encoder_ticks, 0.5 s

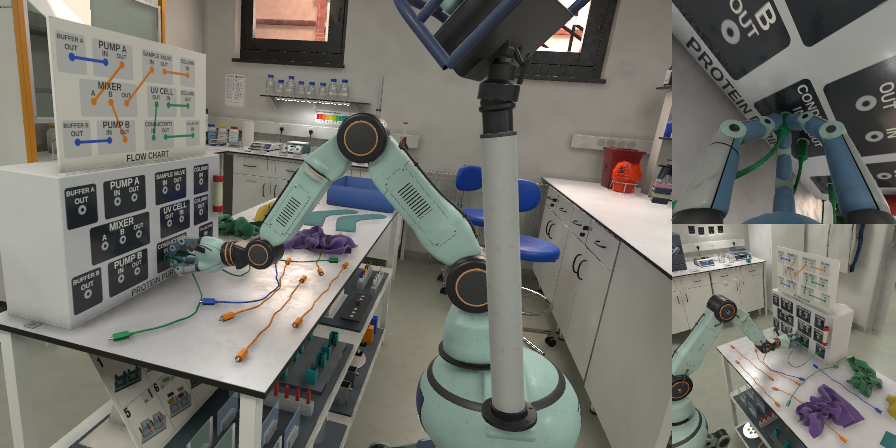R joints -5 27 111 4 -46 57, 673 48 62, 97 3 -24, 15 -86 48, 6, tips 0 -11 145, 9 6 145, -10 6 146. Torso joints 145. Base. Camera 10 928 455, 27 -93 -25, -95 -29 8
1992,2355,3315,2096,1522,2697,6,0,-11,145,9,6,145,-10,6,146,145,0,0,2048

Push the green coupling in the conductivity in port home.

1993,2352,3322,2096,1518,2698,25,0,9,134,-15,-8,128,15,-9,128,145,0,0,2048
